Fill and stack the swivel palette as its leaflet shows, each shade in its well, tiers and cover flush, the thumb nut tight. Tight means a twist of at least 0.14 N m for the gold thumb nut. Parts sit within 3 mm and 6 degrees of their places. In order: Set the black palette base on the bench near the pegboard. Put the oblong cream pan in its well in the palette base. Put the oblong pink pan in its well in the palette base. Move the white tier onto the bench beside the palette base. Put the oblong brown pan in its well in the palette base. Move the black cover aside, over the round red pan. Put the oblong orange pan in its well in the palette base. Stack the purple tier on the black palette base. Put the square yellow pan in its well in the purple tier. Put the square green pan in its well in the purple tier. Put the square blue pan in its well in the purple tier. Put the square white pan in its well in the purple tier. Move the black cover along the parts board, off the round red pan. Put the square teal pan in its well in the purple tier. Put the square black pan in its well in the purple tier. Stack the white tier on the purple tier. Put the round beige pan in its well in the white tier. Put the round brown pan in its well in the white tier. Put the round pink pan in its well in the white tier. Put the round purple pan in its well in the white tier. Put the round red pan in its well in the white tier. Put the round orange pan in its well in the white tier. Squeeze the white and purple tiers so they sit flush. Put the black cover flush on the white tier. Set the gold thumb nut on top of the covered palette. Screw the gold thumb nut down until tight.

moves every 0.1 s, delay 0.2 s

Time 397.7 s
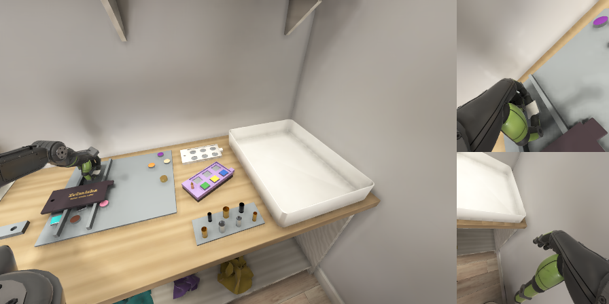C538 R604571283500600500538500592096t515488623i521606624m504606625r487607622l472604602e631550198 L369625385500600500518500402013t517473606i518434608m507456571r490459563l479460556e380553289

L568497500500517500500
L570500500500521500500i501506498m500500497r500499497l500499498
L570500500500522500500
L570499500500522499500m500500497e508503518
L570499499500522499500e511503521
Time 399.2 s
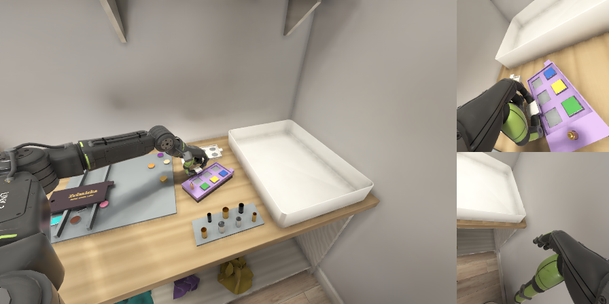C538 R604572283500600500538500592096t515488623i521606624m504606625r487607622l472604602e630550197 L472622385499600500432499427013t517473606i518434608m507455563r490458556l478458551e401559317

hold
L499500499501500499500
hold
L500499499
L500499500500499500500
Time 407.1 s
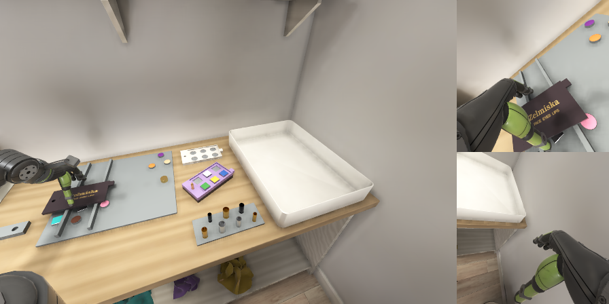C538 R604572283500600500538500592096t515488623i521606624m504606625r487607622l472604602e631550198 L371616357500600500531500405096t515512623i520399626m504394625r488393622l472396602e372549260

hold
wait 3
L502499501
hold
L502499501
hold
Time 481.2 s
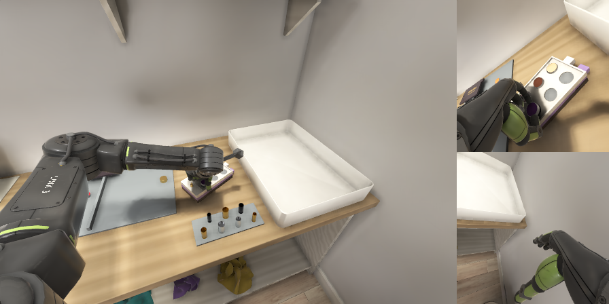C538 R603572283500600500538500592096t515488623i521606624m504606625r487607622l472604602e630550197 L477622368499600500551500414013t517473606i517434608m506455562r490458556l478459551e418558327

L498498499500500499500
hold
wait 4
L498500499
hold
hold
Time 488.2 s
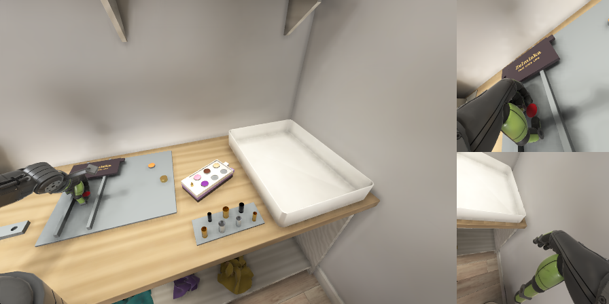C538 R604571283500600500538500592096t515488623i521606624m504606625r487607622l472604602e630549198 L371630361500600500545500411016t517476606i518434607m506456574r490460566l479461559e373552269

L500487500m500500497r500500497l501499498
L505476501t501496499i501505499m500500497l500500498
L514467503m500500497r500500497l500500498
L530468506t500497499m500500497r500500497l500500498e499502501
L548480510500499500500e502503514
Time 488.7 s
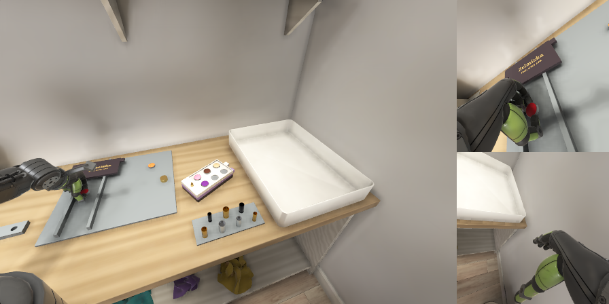C538 R604571283500600500538500592096t515488623i521606624m504606625r487607622l472604602e631549197 L371627360500600500545500411013t517473606i517434607m506456570r490460562l479460556e373551267

L560491513m500500497r500499497l500499498e506502527
L564497514500499500500e509501535
L565499514500499500500m500500497l500499498
L564500513500499500500
L564500513499499500500m500499498r499499499l500499499
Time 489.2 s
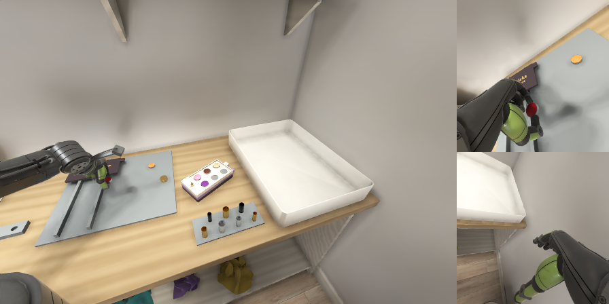C538 R604571283500600500538500592096t515488623i521606624m504606625r487607622l472604602e631549198 L396616366500600500546500411013t517473607i518435608m506456565r491459557l479460552e375552276

L564500513499498500500
L564499513e530500550
L563499513500499500500r500498499e535497549
L563499513501499500500
L563500512t500498499i501504498m500500501r500499500
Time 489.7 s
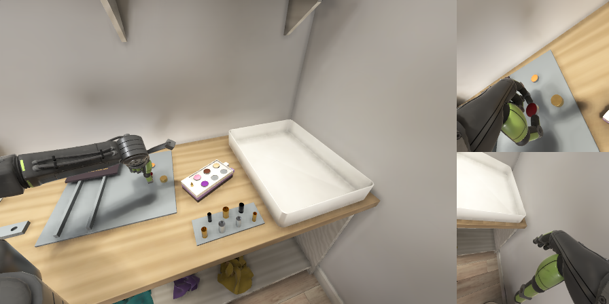C538 R604572283500600500538500592096t515488623i521606624m504606625r487607622l472604602e630550197 L430617373500600499549499413013t517473607i518435608m506455562r490459556l478458551e386554301

L564499512500499500500m500500502r500500501l501500501
L564499512500498500500i500504498m500501503r500501502l501501502
L563499512t500499499i500503499m500501503r500501503e555501532
L563499512m500501503l500501502
L558500511i501504499
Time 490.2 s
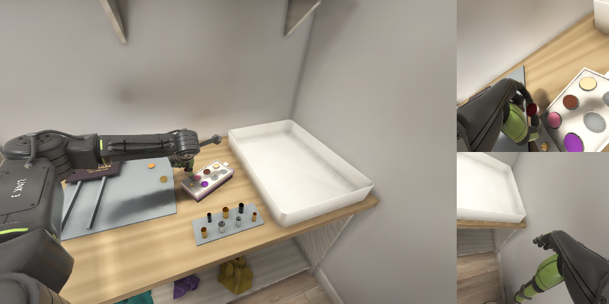C538 R604572283500600500538500592096t515488623i521606624m504606625r487607622l472604602e630550197 L464617380500600500551500414013t517473607i518435607m506455564r490458557l479459552e410554323

L550504509
L535509507
L517513503t499499499
L505512500i500503498r500500501
Lm500500501
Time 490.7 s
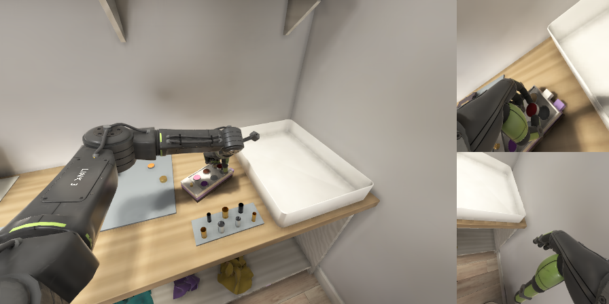C538 R603572283500600500538500592096t515488623i521606624m504606625r487607622l472604602e630549197 L491618385500600499551499414013t518473607i518435608m506456567r490458559l478460554e436557333

Li500503499l501500501
L498499500
hold
L499499500500499500500
L499499499
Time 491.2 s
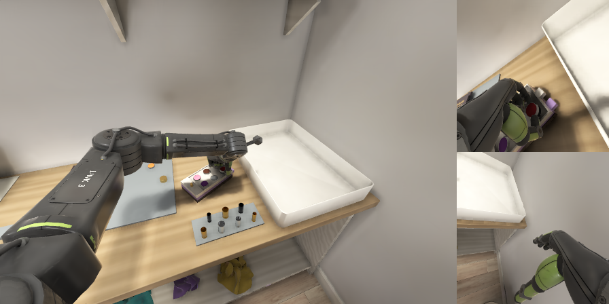C538 R603572283500600500538500592096t515488623i521606624m504606625r487607622l472604602e630549197 L494622386500600500551500414013t517473606i517434608m506456568r490458560l479460554e438559333

L499498498
L499498498501500500500
hold
hold
hold
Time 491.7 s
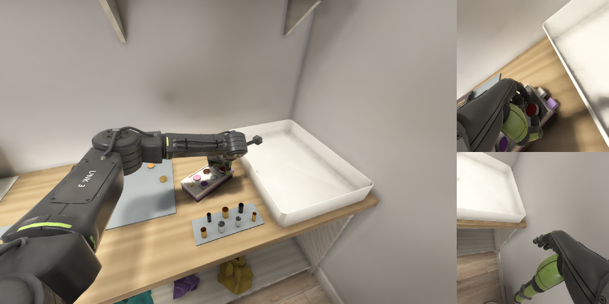C538 R603572283500600500538500592096t515488623i521606624m504606625r487607622l472604602e630549197 L494622386500600500552500415013t517473606i517434608m506456568r490458560l479460555e438559333

Lt500499500i500501500
Lt500501500i500499500
Lt500504500i500497500
Lt499506501i499495499
Lt499506500i499494500m500500503r500500502l500500502
Lt499503500m500500505r500502503
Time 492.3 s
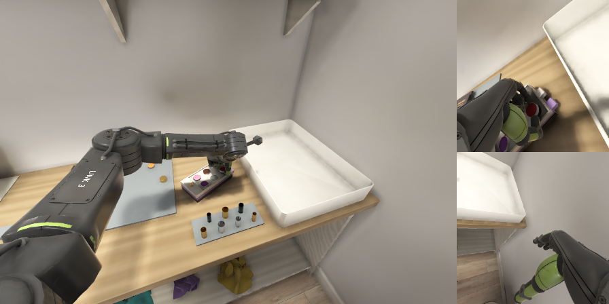C538 R603572283500600500538500592096t515488623i521606624m504606625r487607622l472604602e630549197 L494622386500600500552500415015t517474607i517433608m506456568r490458560l479460555e438559333

Lt500501499m500500505r500501504
Lr500501503l500500502
Lm500500502
Lr500500502
Ll500501501
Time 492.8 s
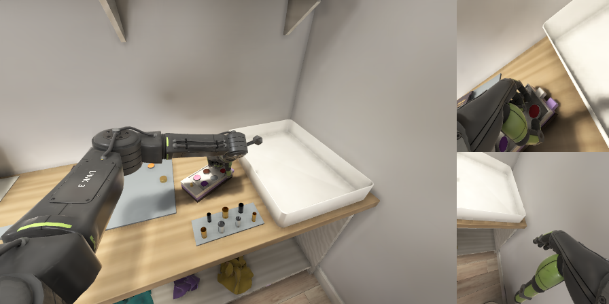C538 R603572283500600500538500592096t515488623i521606624m504606625r487607622l472604602e630549197 L494622386500600500552500414023t516479606i516427608m506456573r490460564l479460557e438559333

hold
L498498499
L496491500l500501501e497492500
L490484501
L474485505500501500500
L456491507500502500500
L441495510500504500500
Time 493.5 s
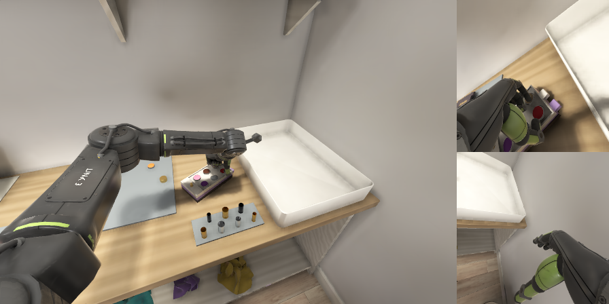C538 R603572283500600500538500592096t515488623i521606624m504606625r487607622l472604602e630549197 L492619386500600501552501414023t516479606i516427608m506456574r490460566l478461559e436556333

L435497512499506499500e448495480
L432499512499507499500e449495476
L433499512500507500500e454497474
L433500511500507500500e459499473
L433499512500507500500e465498474
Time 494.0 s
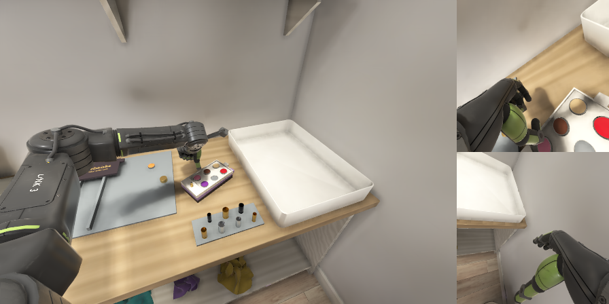C538 R603572283500600500538500592096t515488623i521606624m504606625r487607622l472604602e630550197 L467616391500600500546500411023t516479606i516427608m506456574r490460566l478461559e413554324

L433500512500507500500
L436501511501506500500
L446510509501504500500
L459520506500502500500
L478523503500501500500
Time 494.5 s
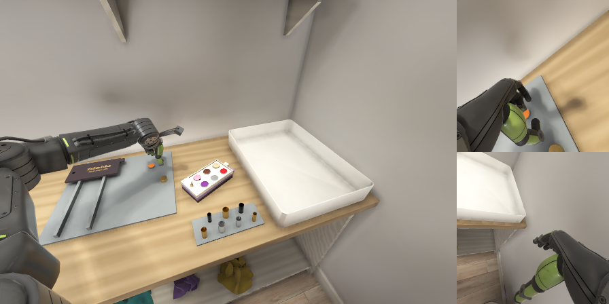C538 R604572283500600500538500592096t515488623i521606624m504606625r487607622l472604602e630550197 L428617398500600500533500405023t516479606i516427608m506456574r490460566l478461559e395554311

L493519500
L501510499
hold
hold
L500499499
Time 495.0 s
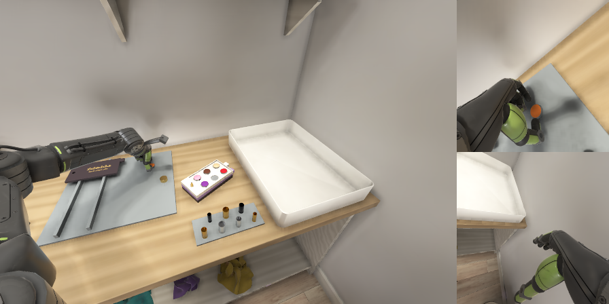C538 R604572283500600500538500592096t515488623i521606624m504606625r487607622l472604602e630550197 L417627400500600500530499405023t516479606i516427608m506456574r490460566l478461560e394556309

hold
L500501499
L501505500
L501508500
L500508499
L500505499
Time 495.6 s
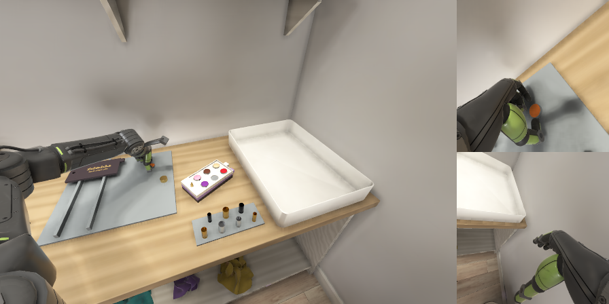C538 R604572283500600500538500592096t515488623i521606624m504606625r487607622l472604602e630550197 L417628400500600500531500405023t516479606i516427608m506456574r490460566l478461560e394557310

hold
L501501499500500501500
Li500500501
hold
hold
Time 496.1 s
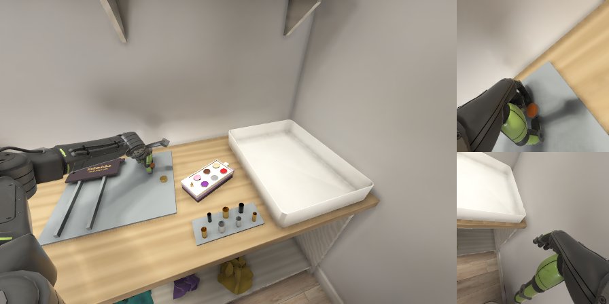C538 R604572283500600500538500592096t515488623i521606624m504606625r487607622l472604602e630550197 L416630400500600501531501405022t516479606i517427607m506456574r490460566l478461560e394558310

Lt501495501i501504501
hold
Lt501496500i501505500
Lt500498500i500505501
Lt500498500
Lt500503500i500504501
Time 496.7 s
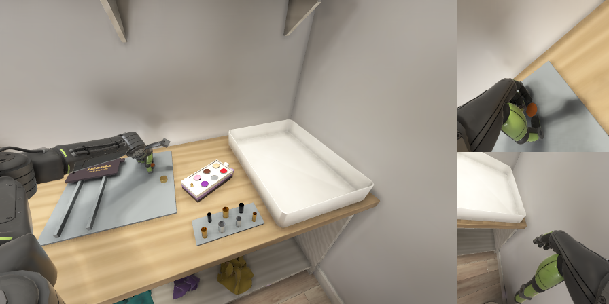C538 R604572283500600500538500592096t515488623i521606624m504606625r487607622l472604602e630550197 L417630400500600501531501405017t517476607i517431607m506456574r490460566l478461560e394557310

Lt500501500i500501500
L500502498t500498499i500503499m500500498r500500498l501499498
Lt500496498i500503498m500500497r500500497l501499497
Lt501495499i501504499m500500497
L499496499i501505499m500500497r500500497l501500497
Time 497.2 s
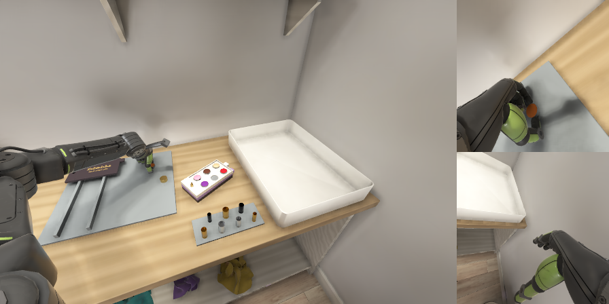C538 R604572283500600500538500592096t515488623i521606624m504606625r487607622l472604602e630550197 L417630400500600501531501405015t517476606i518435607m506456574r490460566l478461559e394558310

L499487499m500500497r500500497
L506475498500501500500m500500497l500500498
L517465494500504500500t499497499m500500497r500500497l500500498e495488496
L533468489500510500500t499499499i500504499m500500497l500500498
L549481483500518499500t499500499i500503499r500499498l500499499
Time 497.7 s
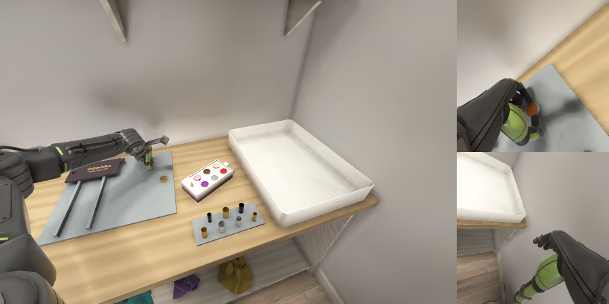C538 R604572283500600500538500592096t515488623i521606624m504606625r487607622l472604602e630549197 L417626400499600500530500405013t518473607i518435608m506456569r490460561l479461555e394556309

L559493479499523499500
L562497479499525500500t500499499i501504498
L562499479500525500500m500500501r499499500e508499509
L562500479500525499500i501503499r499499501l500500501e511499511
L561499479499525499500e514498514
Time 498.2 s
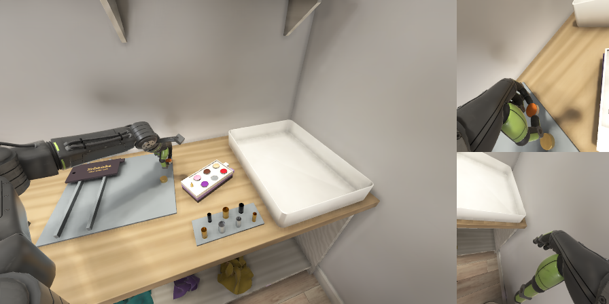C538 R604572283500600500538500592096t515488623i521606624m504606625r487607622l472604602e630550197 L443617392500600500498500400013t517474606i517435608m506456566r490459559l479460553e394554310

L561499478499525499500i500503499m500500501r500500501
L558500480500520499500
L552503482500512499500
L538508486500505500500
L521513492
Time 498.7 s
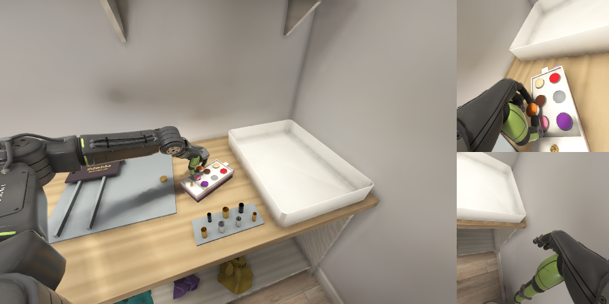C538 R604572283500600500538500592096t515488623i521606624m504606625r487607622l472604602e630550197 L476617381500600500455500411013t517474606i518435608m506456567r490459560l478459554e402554317

L507512497
L500506499500500499500
hold
hold
hold
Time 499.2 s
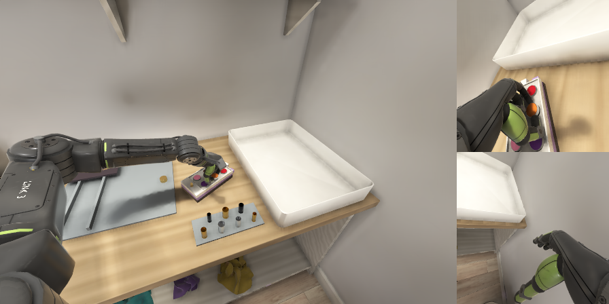C538 R603572283500600500538500592096t515488623i521606624m504606625r487607622l472604602e630550197 L486622377500600500451500413013t517474606i517435608m506456567r490459560l478460554e408556322

L500501499
L500502500
hold
hold
L499499499
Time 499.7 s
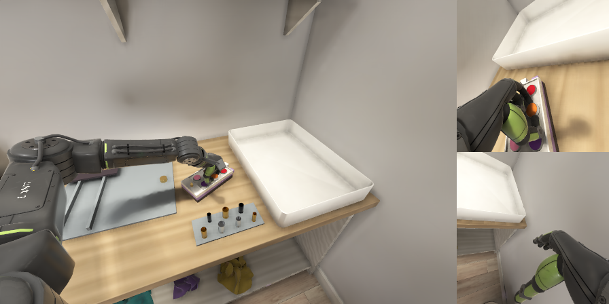C538 R604572283500600500538500592096t515488623i521606624m504606625r487607622l472604602e630550197 L486623377500600500451500413013t517474606i517435608m506456567r490459560l478460554e408557322

Lt499499500m500500501
hold
L499499500501500501500
L498499500
hold
hold
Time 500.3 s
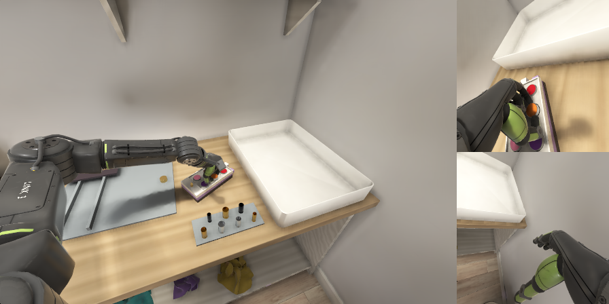C538 R604572283500600500538500592096t515488623i521606624m504606625r487607622l472604602e630550197 L486623377500600500451500413013t517474607i517435608m506456568r490459560l478460554e408557322

hold
Lt500500499i501502499
Lt500500499i500501500
Lt500502500i500498500
Lt499504501i499496500
Lt499507501i499492500m500500502r500500502l500500501
Lt499505500m500500504r500501503l501501503
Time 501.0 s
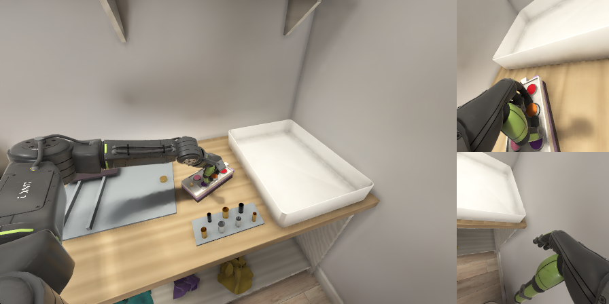C538 R604572283500600500538500592096t515488623i521606624m504606625r487607622l472604602e630550197 L486623377499600500451500413014t517475606i517434608m506456568r490459560l478460554e408557322

Lt500502499m500500504r500501505l501502503
Li500499499m500500503r500501503l501501503
Lm500500502r500500502l500500502
Lt500499500i500501500r500500502
Lm500500501l500500501
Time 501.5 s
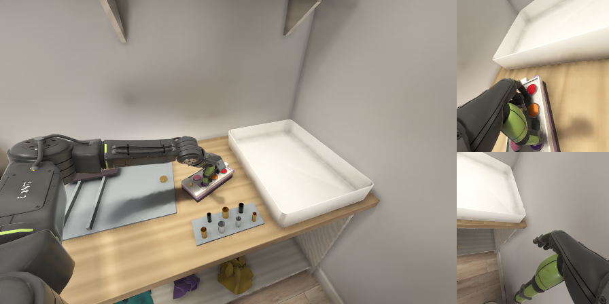C538 R604572283500600500538500592096t515488623i521606624m504606625r487607622l472604602e630550197 L486623377499600500451500413023t516480606i516427608m506456572r490460564l479461558e408557322

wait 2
L500492499e501494501
L500485499
L500482499
L500484498
L500489499
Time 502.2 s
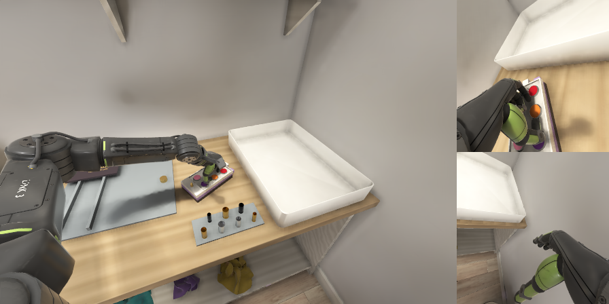C538 R604572283500600500538500592096t515488623i521606624m504606625r487607622l472604602e630550197 L486620377500600501451500413022t516479606i517427608m506456574r490460566l479461559e408555322

hold
hold
hold
Lt500501501i500497501m500500501
L499499499t501510510i499484506m499496513r500501505l500500502
Lt501527514i501464506m498473535r498491529l501500517
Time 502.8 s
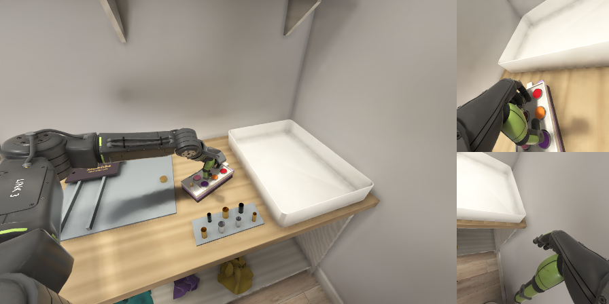C538 R604572283500600500538500592096t515488623i521606624m504606625r487607622l472604602e630550197 L486616377500600500451500413022t516479606i517427608m506456574r490460566l479461559e407554321

Lt500544507i503455501m498435538r495456548l497481540
Lt496546492i505460493m499421521r496418535l492439539
Lt495532487m500442502r498420510l489419511
Lt499515490i502490495m500473494r501454494l493435489
Lm500489495r502484493l499470482
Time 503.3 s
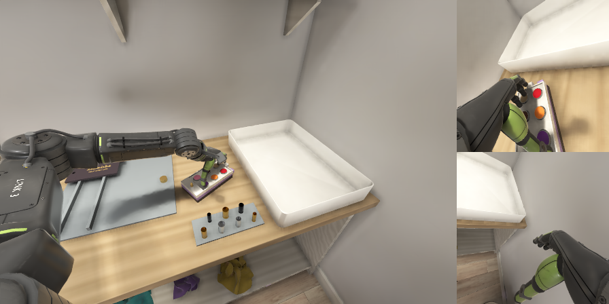C538 R604572283500600500538500592096t515488623i521606624m504606625r487607622l472604602e630550197 L486616377500600500451500413096t515526615i519376610m504388615r485404616l473426606e407554321

Lt502502497r501492496l501491491
L500499500500496500500t501493506i501511509m500510509r501508508l503508508
L500499502500489500500t500488509i501511510m500512510l502506507
L500499503500485500500i500511509m500513509r500512509l502507507
L500499503501482500500t500491506i500512508m500506504r500506504l501504504
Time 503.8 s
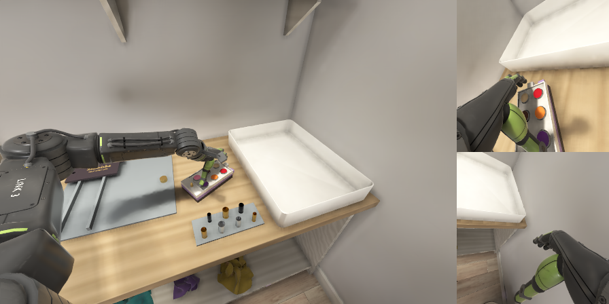C538 R604572283500600500538500592096t515488623i521606624m504606625r487607622l472604602e630550197 L486616377499600500455500411096t515533610i521376612m504375614r487376611l471382591e407554321

L500499503501481500500i500506504m500505503r500506503l500505504
L500499503500481500500t500496502i500506503m500504503r500505503l500504503
L500499503500481500500t500497502m500504503e514497508
L500499502500482500500t500496502m500501501
L500499502501482500500t500501499i500503502m500503501
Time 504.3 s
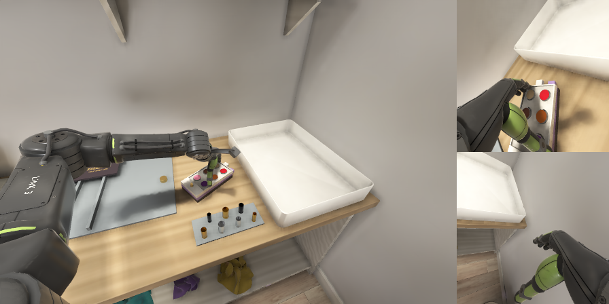C538 R604572283500600500538500592096t515488623i521606624m504606625r487607622l472604602e630549197 L486616379500600500487500401096t515520619i521389621m504387622r487388619l472390599e412555324

L499499502500481501500t500503498i500500501m500501500
L500499503500481501500t500498500i500498499
L500499503500482500500t500493503i500500499m500501500
L500499502500482500500t500489504i500502500m500502500
L499499502500481500500
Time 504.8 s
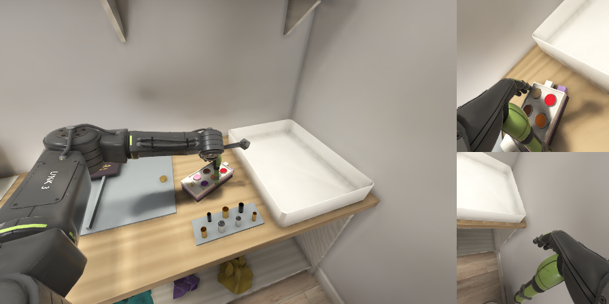C538 R604572283500600500538500592096t515488623i521606624m504606625r487607622l472604602e630549197 L486616381500600500522500403096t515519619i521389622m504389623r487389619l472391599e420554328

L500499503501481500500
L500499503501481500500
L499500503500482500500t500499500
L499500502500482500500t500508498i500498500m500498500e519499505
L500500504500484500500t500508498
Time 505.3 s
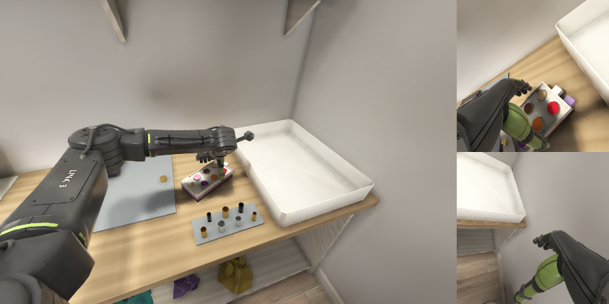C538 R603572283500600500538500592096t515488623i521606624m504606625r487607622l472604602e630549197 L486616383500600501554500416096t515509623i521392622m504391623r487389619l472391599e429556331

L500501508500487500500
L499507508500492500500
L499512504
L499513501
L499511500
